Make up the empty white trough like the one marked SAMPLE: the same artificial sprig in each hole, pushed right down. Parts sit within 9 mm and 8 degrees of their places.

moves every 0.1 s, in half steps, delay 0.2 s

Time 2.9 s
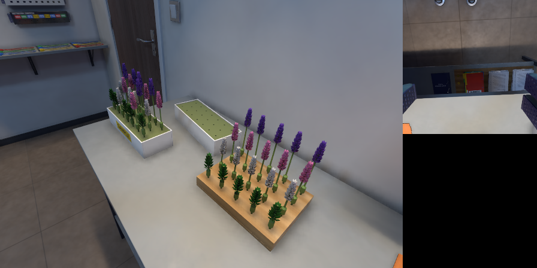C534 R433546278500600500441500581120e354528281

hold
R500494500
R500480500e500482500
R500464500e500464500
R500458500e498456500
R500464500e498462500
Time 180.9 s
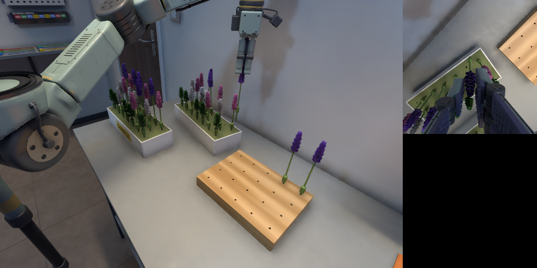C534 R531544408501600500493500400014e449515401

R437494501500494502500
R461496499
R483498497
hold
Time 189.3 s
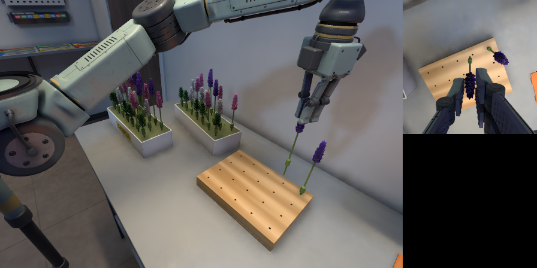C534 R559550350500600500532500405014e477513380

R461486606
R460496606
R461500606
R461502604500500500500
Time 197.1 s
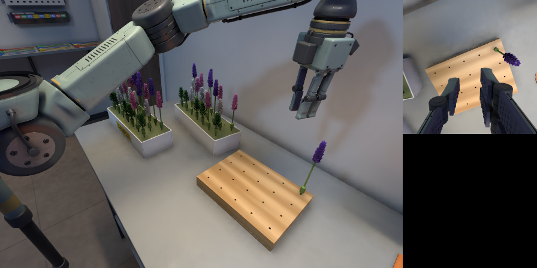C534 R560551351500600500533500405026e478515380

R524504461
R513502480
hold
hold
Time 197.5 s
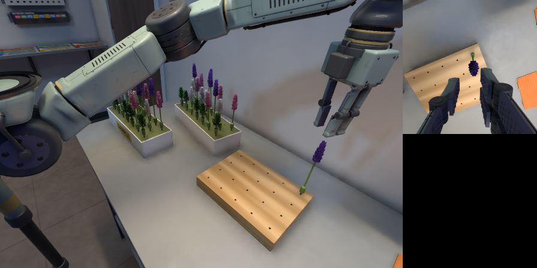C534 R567552339500600500533500405026e487516370

hold
R500510502
R500524502
R500544502
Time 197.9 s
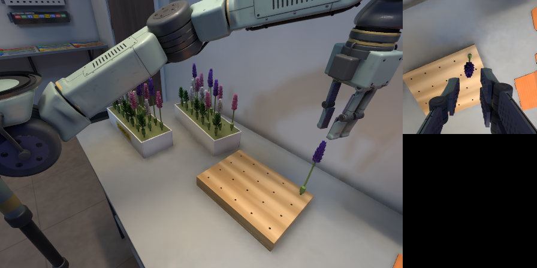C534 R568552337500600500533500405026e488517369

R500554500
R500548498
R500534500
R498518500
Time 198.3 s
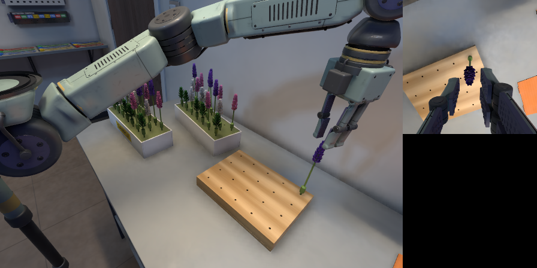C534 R568560338500600500533500405026e487520372

hold
R500500500
hold
R500500500500500500485
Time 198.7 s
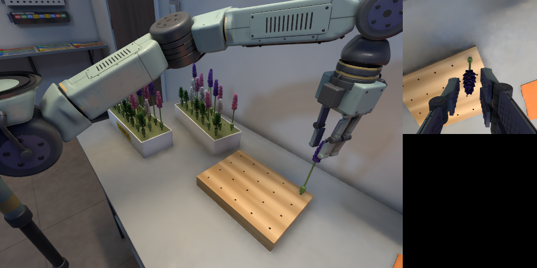C534 R568565337500600500533500405026e487521374

hold
hold
hold
hold
hold
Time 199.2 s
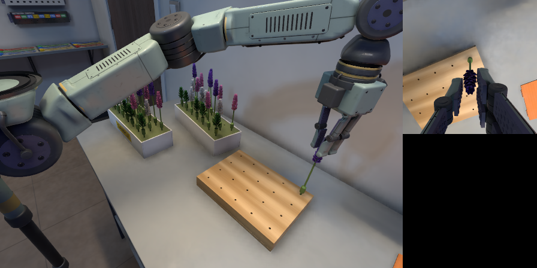C534 R568565338500600500533500405017e487521374

hold
hold
R502488500
R502472500
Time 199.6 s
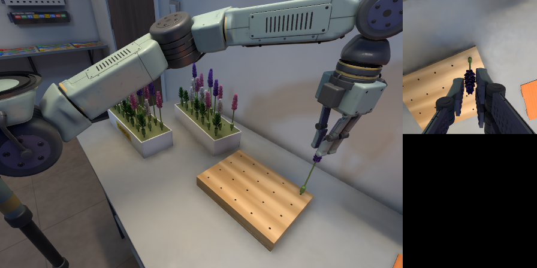C534 R568565338500600500533500405014e487521374

R500456500
R498446502
R494438513
R489438528
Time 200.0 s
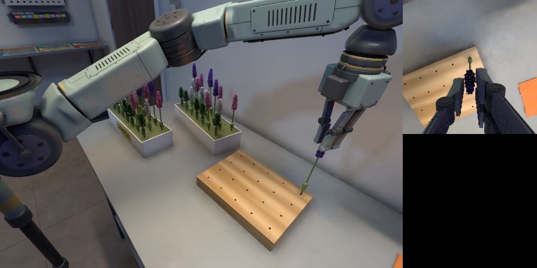C534 R568560337500600500533500405014e487520372

R481446556
R473460580
R468476595
R466486599
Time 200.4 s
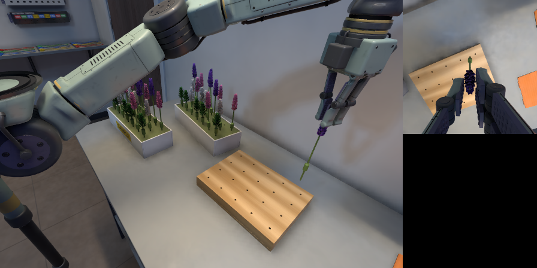C534 R566547343500600500532500405014e485514371

R463494602
R462498600
R462500600
R460502600
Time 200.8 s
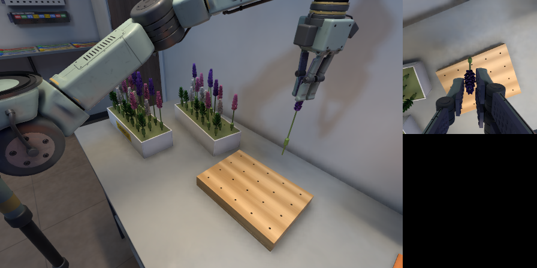C534 R559544363500600500533500405014e476513381

R458504599
R454504599
R451502594
R445502593
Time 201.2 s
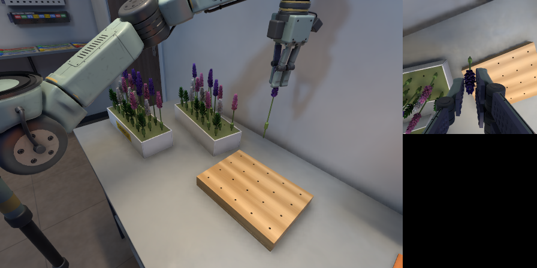C534 R551544384500600500533500405014e466514391

R437500580
R427496571
R426492551
R430492532
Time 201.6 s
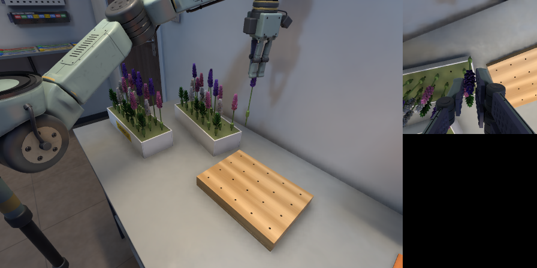C534 R539545402500600500533500405014e454515398

R451494512
R468496505
hold
R496498501
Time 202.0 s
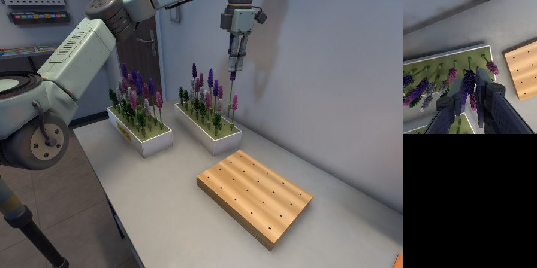C534 R526543410501600500533500405014e441514403

hold
hold
R502516500
R504532499
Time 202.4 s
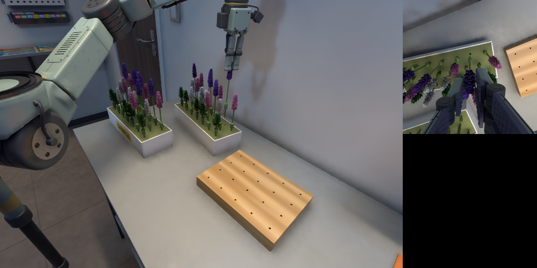C534 R524543410500600500533500405014e439514403

R504538501
R502528500
R500522500
R500520500
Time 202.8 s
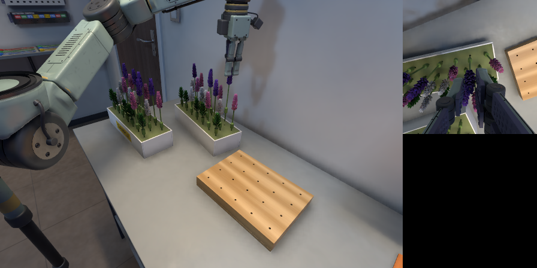C534 R524548410500600500533500405014e439516404

R500514500
hold
hold
hold
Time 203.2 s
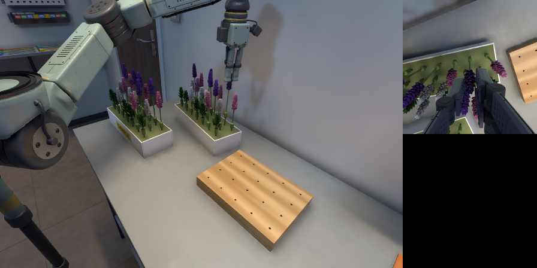C534 R524552410500600500533500405014e438517406

R500512500
R500524500
R500528500
R500522500
hold
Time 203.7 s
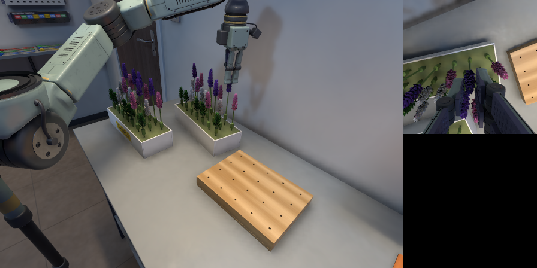C534 R524554410500600500533500405014e437518406

hold
hold
R500504500498500500510
R500504500500500500509
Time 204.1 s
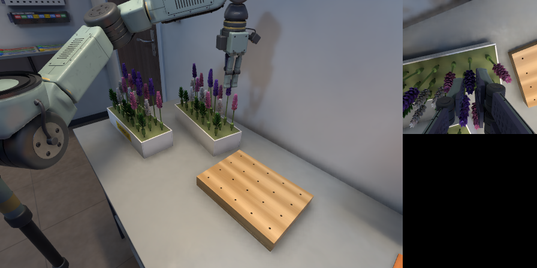C534 R524557410500600500533500405014e437520407

hold
R500500500500500500500
R500496500
R500486500
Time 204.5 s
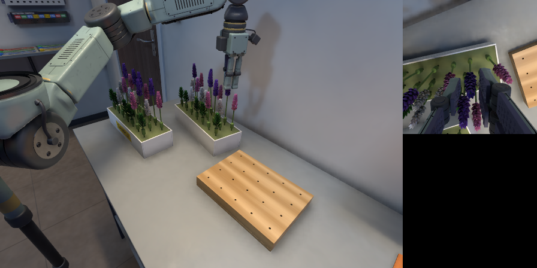C534 R524557410500600500533500406023e437520407

R500474500
R500458500
R498448498500500500537
R492442489
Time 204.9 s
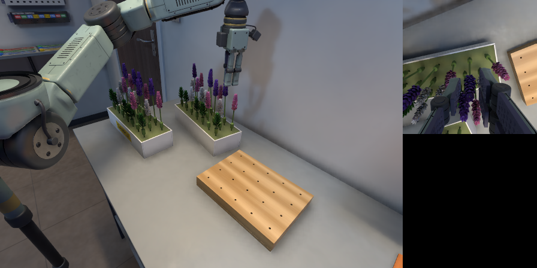C534 R524554410500600500533500406023e437519406

R482446477
R462460454
R444474435
R433484420
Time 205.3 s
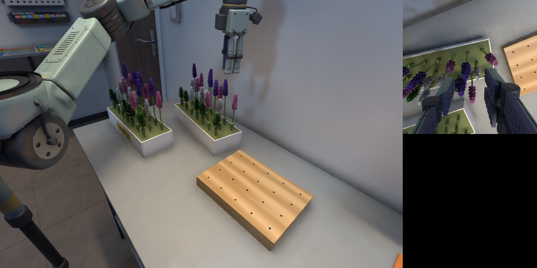C534 R522542407500600500533500406042e437514404

R428490413
R428492411
R428492411
R428490413e455496498
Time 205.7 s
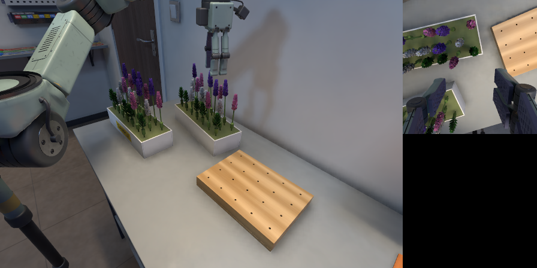C534 R508539390501600501533500405060e425509403

R430490415e473516509
R436490422e481516509
R446492434
R462494454
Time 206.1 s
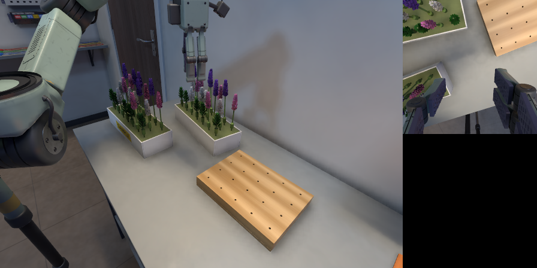C534 R494537372501600501533500405060e415509403

R475498470
R487500486
hold
hold
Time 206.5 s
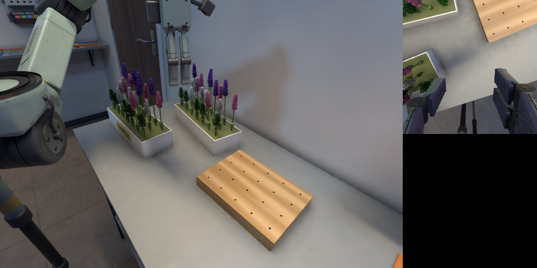C534 R487536364501600500533500406060e412508402

hold
hold
hold
hold
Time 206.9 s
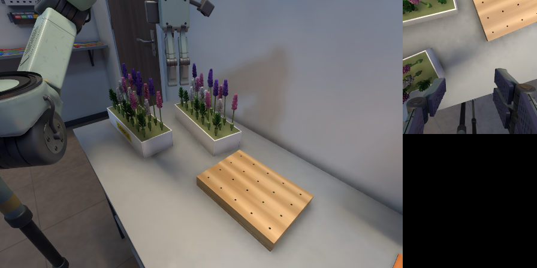C534 R486536364500600500533500406060e412508402

hold
hold
hold
hold
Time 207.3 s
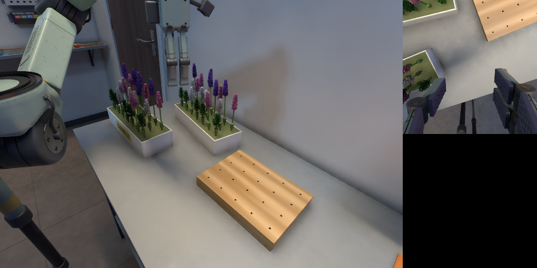C534 R486536364500600500533500406060e412508403

hold
hold
hold
hold
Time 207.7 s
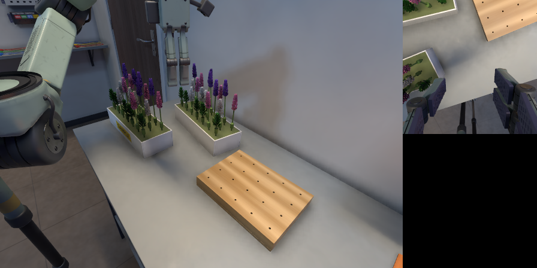C534 R486536364500600500533500406060e412508403

done
